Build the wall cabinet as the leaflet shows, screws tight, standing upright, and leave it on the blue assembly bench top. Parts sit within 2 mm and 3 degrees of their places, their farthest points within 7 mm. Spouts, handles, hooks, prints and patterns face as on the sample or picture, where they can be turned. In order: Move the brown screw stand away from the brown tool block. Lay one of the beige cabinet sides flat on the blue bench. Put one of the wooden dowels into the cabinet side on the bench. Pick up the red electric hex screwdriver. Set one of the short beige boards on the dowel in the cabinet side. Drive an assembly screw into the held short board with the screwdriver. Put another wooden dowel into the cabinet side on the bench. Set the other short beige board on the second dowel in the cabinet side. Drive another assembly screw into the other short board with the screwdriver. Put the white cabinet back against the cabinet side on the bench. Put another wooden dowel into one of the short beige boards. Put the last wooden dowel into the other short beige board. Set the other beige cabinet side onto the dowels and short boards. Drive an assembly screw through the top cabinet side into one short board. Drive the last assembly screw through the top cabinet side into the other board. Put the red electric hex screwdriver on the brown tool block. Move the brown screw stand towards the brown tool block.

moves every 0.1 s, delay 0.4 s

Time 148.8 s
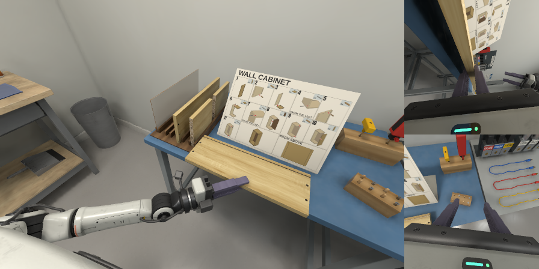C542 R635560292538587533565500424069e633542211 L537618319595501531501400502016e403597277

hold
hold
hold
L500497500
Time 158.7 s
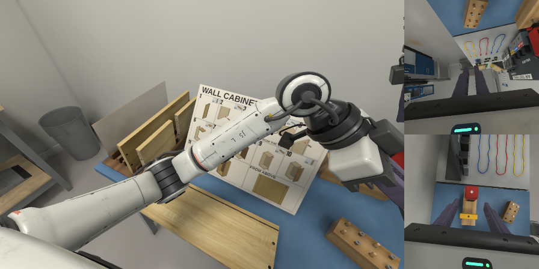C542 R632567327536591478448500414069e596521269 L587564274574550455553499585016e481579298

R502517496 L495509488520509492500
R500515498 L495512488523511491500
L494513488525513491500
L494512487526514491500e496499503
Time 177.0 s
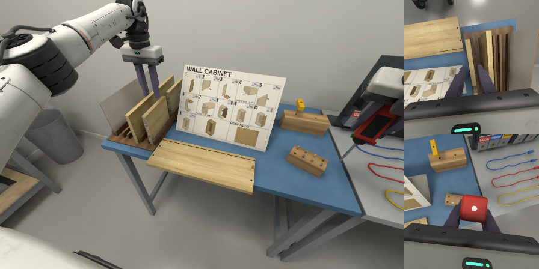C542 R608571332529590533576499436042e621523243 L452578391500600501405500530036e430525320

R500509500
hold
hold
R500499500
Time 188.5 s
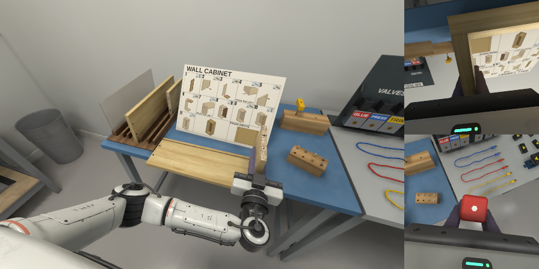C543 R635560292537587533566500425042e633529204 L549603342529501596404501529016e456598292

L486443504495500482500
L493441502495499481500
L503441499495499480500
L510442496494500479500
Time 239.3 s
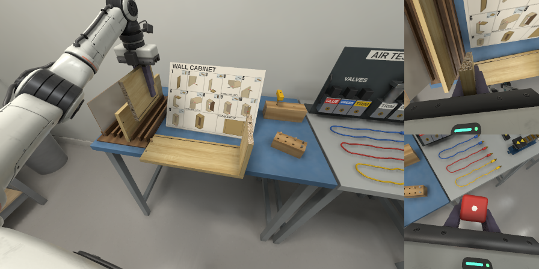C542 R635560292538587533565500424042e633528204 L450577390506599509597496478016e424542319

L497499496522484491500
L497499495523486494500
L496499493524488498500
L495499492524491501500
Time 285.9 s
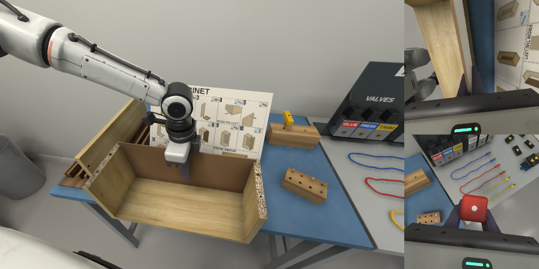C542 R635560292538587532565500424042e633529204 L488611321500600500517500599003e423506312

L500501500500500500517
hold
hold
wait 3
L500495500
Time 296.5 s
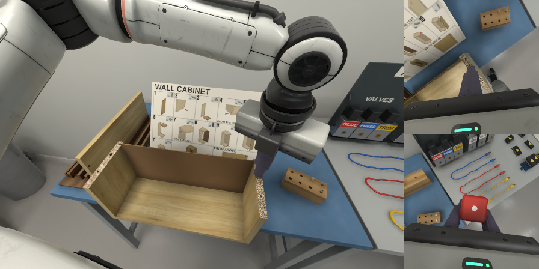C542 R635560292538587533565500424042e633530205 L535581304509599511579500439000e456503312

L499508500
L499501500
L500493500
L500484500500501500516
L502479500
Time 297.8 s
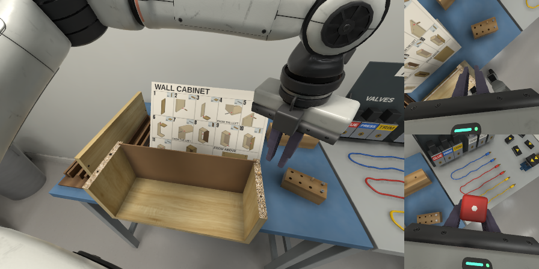C542 R635560292538587532565500424042e633529205 L545573307514599510569497428016e461503310

L550529515505518491500e528530494
L549529514506518491500
L545529513506517492500
L530532509505511495500
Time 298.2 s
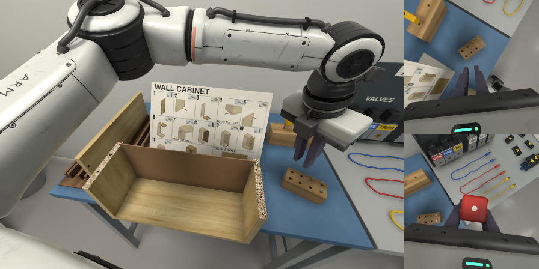C542 R635560292538587532565500424042e633529205 L567583313527596508544495410016e474515311

L515532505503505497500
L506520502
hold
hold
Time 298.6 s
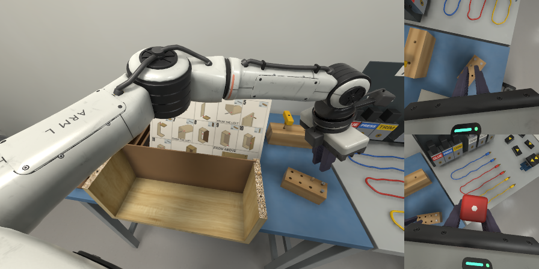C542 R635560292538587532565500424042e633529205 L588596319539592505518498402016e487529306

L499500500
hold
L500501500
L500506500
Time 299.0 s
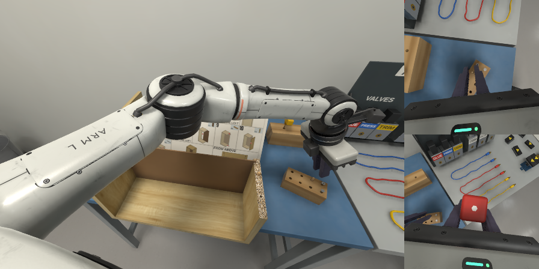C542 R635560292538587532565500424042e633529205 L592605321542591505513500401016e490536305

L499513500
L499516500
L500516500
L500514500
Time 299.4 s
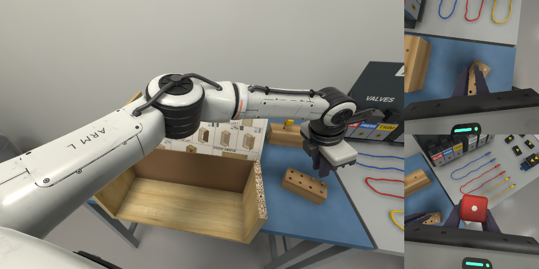C542 R635560292538587532565500424042e633529205 L592605321542591506513500401016e490536305

L500512500500500500484e499503499
Re500499500 L500506500
hold
hold
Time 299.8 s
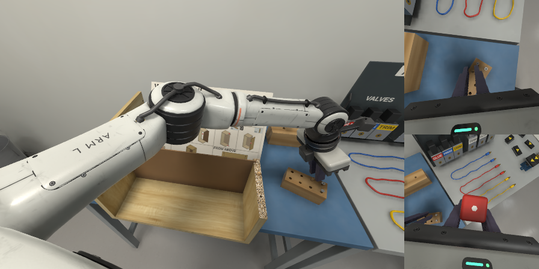C542 R635560292538587532565500424042e633529205 L592611321542591506513500401016e490540305

hold
hold
L499500499
L499492499
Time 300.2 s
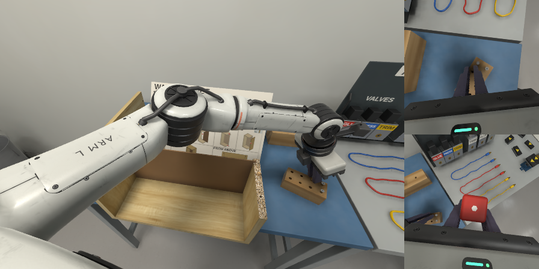C542 R635560292538587532565500424042e633529205 L592614321542591506513500401007e491540304

L498482500
L490472500
L478465500
L465462500500499500500
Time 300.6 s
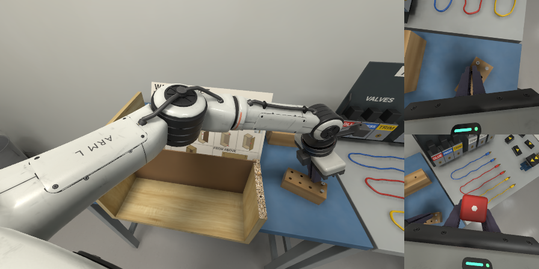C542 R635560292538587532565500424042e633529204 L592614321542591506513500401006e491540304

L455462500
L451461499499499500500
L450461499e450472512
L450462499499499501500e450474507
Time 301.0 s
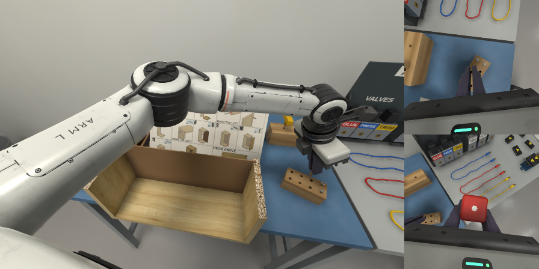C542 R635560292538587532565500424042e633529204 L585601321542590506514501401006e484533309

L450463499499498501500e451478503
L448467500e450481500
L446472500499499501500
L445477500499499501500
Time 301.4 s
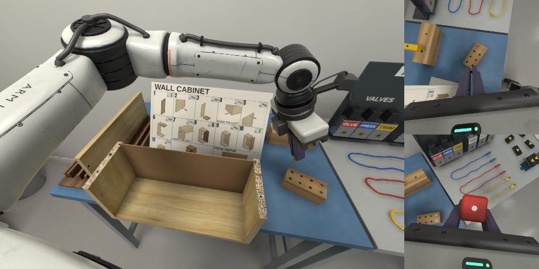C542 R635560292538587532565500424042e633529204 L564584321543590507515501401006e463520316

L443483499500499501500
L440489499500498501500
L438494500499498501500e442505484
L437497500e442510480
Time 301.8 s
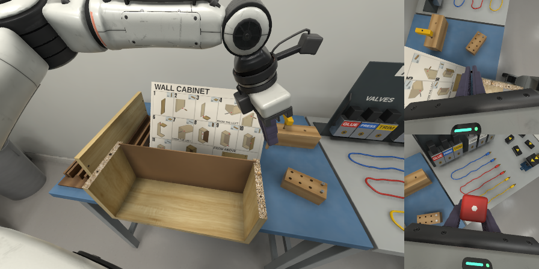C542 R635560292538587532565500424042e633529204 L541570321543590508518500402006e440512317

L437499500499499501500e443515476
L437500500499498501500e446517471
L437500499500498501500e449519466
L436499499500498501500
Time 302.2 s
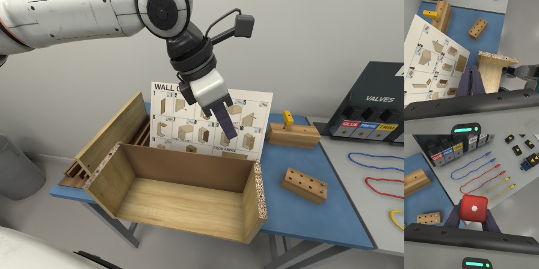C542 R635560292538587532565500424042e633529204 L515565321542590509520500402006e415512312

L436499500499498501500
L437501500499498501500
L437502500
L437504499499499501500
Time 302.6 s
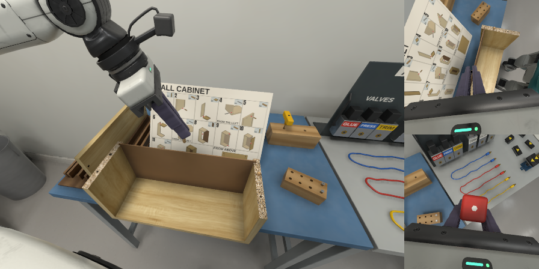C542 R635560292538587532565500424042e633530204 L487565320542590511523501403006e390520299

L439507500500498501500
L450513500
L463517500499499501500
L480519500e497513484
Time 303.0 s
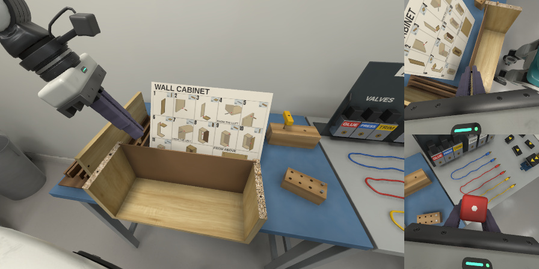C542 R635560292538587532565500424042e633529204 L460565320542590511525500403006e373532280

L493519500
L499511500
L499504500
hold
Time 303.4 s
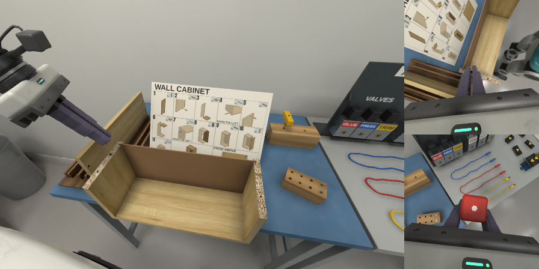C542 R635560292538587532565500424042e633529204 L440571320541590511527500404006e367541263

hold
L501502500
L501505500
L500506500
L500506500
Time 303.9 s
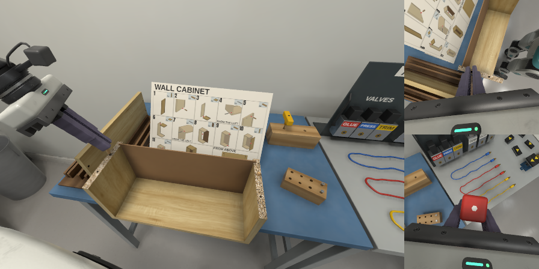C542 R635560292538587532565500424042e633529205 L440575320541591511527500404006e366544261

L500506499
L500506500
L500505500500500500500
hold
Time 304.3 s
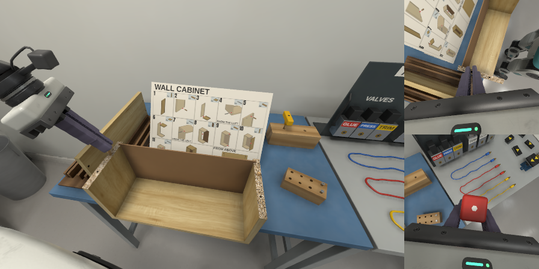C542 R635560292538587532565500424042e633529204 L440577320541591511527500404006e366544260

hold
L500501500500500500510
L500500500500500500509
hold
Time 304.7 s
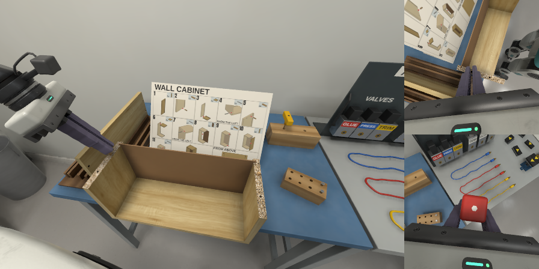C542 R635560292538587532565500424042e633529205 L440578320541590512527500404006e366544259

L500499500500500501500
L499498500499500504500
L499497500497500508500
L498496500496500514500
L497494499495500518500
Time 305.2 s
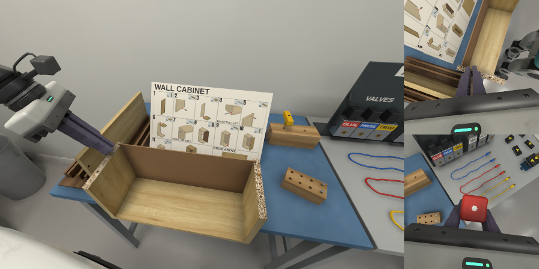C542 R635560292538587532565500424042e633529204 L440578320541590512527500404016e366544259

L497495499495500516500
L498496499497500511485
L498498499499500505500
hold
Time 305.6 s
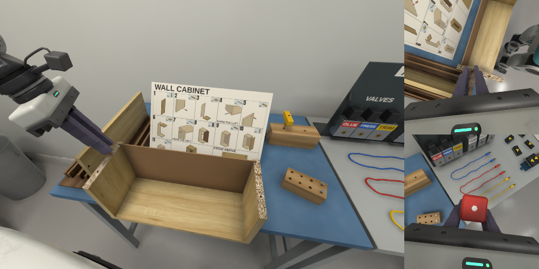C542 R635560292538587532565500424042e633529204 L440577320529595508527500404015e368540267

L500500500500500500500
hold
hold
L499501500
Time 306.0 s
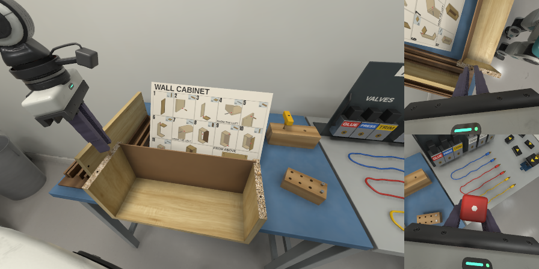C542 R635560292538587532565500424042e633529204 L439575320512599504527500404015e372534277

L499505500
L500509500
L500510500
L500511500
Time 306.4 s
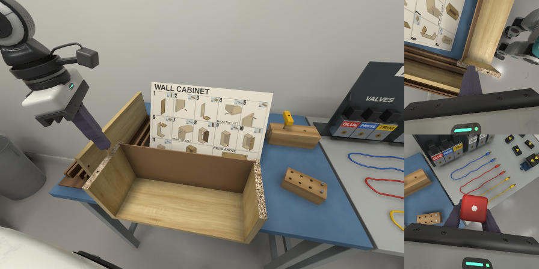C542 R635560292538587532565500424042e633529204 L439575320512599504527500404000e372534278

L500514500
L500516500
L500517500
L500517500
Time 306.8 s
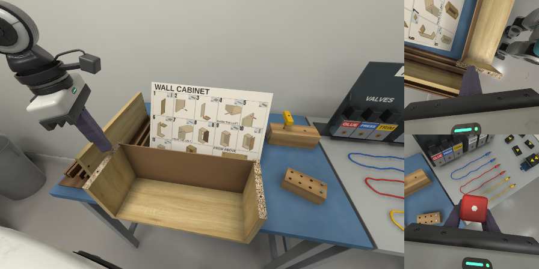C542 R635560292538587532565500424042e633529205 L439578320512599504527501404000e372535277

L500516499
hold
hold
R493501505499499500500 L500508499
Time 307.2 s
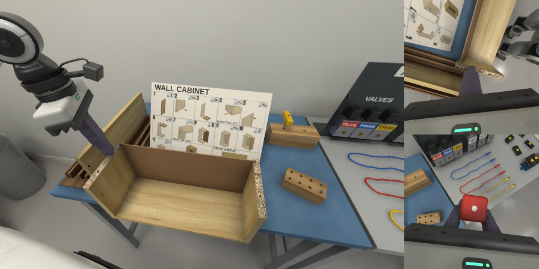C542 R635560292538587533565500424042e633530205 L439581321512599505527501404000e371536276

R484504510499498500500 L500501499
R472508516499497501500 L500493499
R463511519499496502500 L500484500500499500536
R457513521498495502500 L498478503500497500500
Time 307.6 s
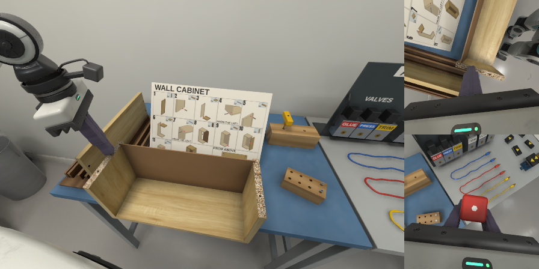C542 R635561292538587533565500424042e633530205 L439581321512599505528502404000e371536276

R454515523498494502500e494493533 L495478509500493500500
R452516525498494503500 L489487525500483500500
R453516524498494503500 L483497538500473500500
R460518520499495502500 L481502544501468500500
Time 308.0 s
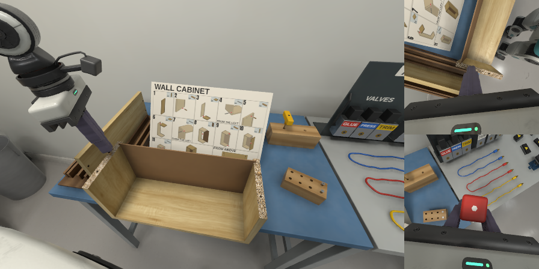C542 R624564298535588533568500427042e632528212 L439577320512599504528501404000e372535277

R470519515499496501500 L480503546502467500500
R483518508 L480504545502467500500
R495515503500499501500 L480505545502467499500e507494510
R499509500 L480505545503468499500e508493511
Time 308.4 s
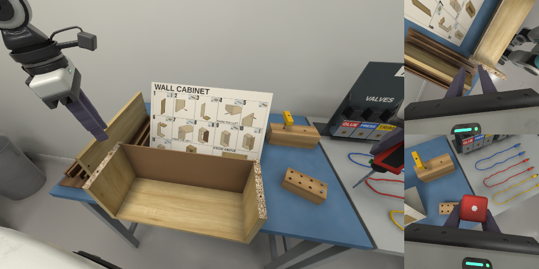C542 R603571308529590532575499433042e629527229 L434571330511599506551500414036e374533281

L481506544504469499500
R500499499 L485517535503476499500
L491524524502485499500
L496517512
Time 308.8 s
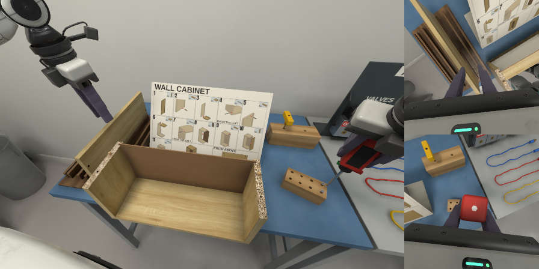C542 R595580313527591532577500436042e626529236 L425573350507599512586500449036e377531286

L499506504
L499500500501500500500
R500499500
L500500500
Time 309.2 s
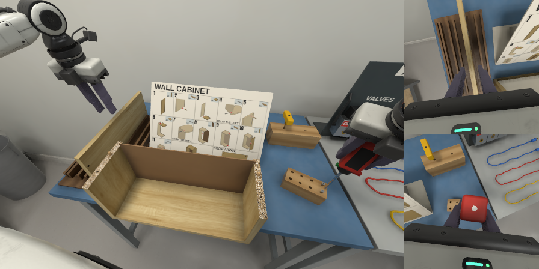C542 R595580313527591532577500436042e627529235 L419580365503599517599500483036e380530290

hold
L501501500
R499500500
hold
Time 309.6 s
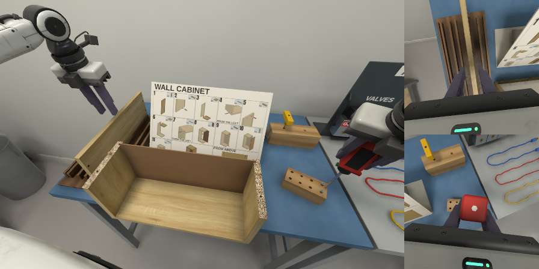C542 R595580313527591532577500436042e627529235 L419581366503598518599500484036e380531290

hold
hold
R500502499 L500509501
R499505498 L500518503
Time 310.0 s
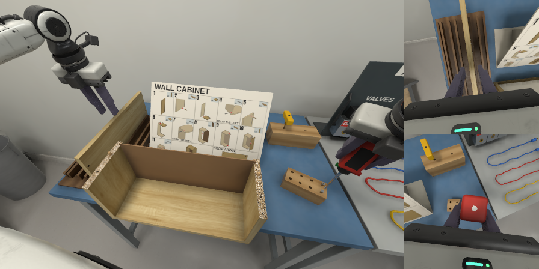C542 R595581313527591532577500436042e626529236 L419581366503598518599500484036e380531290

R499506498 L500528504
R500506499 L501534506
R500505499 L501537506500500500500
R500504499 L501538506
R499505499 L501538506500500500500e504504505
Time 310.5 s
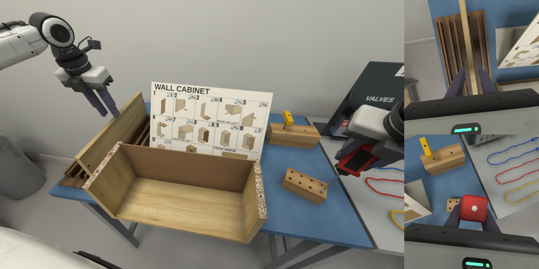C542 R595582312527591532577500436042e627530235 L419585367503598518599500484036e380531291

R500506500 L501536507
L501529506
R501504501 L501521504
R500504500 L501510502
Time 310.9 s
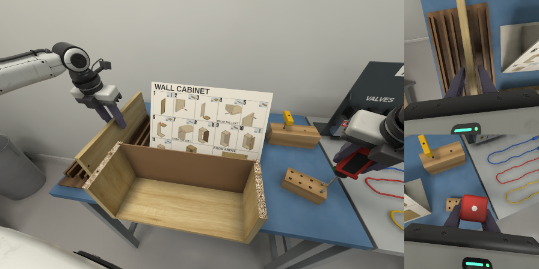C542 R595584312527591533577500436042e627531235 L419601370503598517599500484036e381535292

R499504499 L501503501
R499504498
R500504498
R501504498
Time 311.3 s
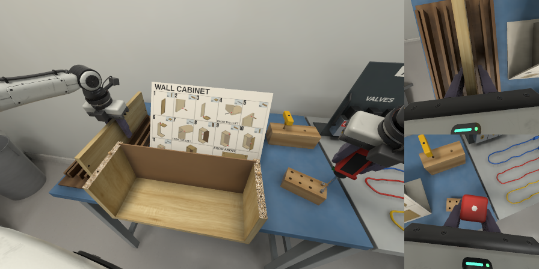C542 R595585312527591533577500436042e627531235 L420615372503598517599500485036e383537295

R502504499
R502504500
R502504501
R501504501 L500500500
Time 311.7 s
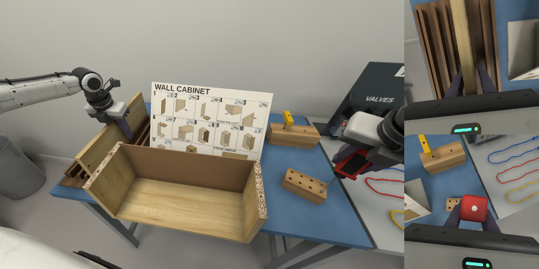C542 R594585312527590533577500436042e627531235 L420615372503598518599500484036e383537295

R499504501
hold
R500504499 L500500500500500500464
hold
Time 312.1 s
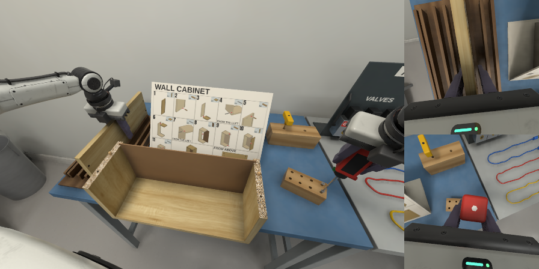C542 R595585312527591533577500436042e627531235 L420615372503598518599500484036e383537295

hold
hold
hold
hold
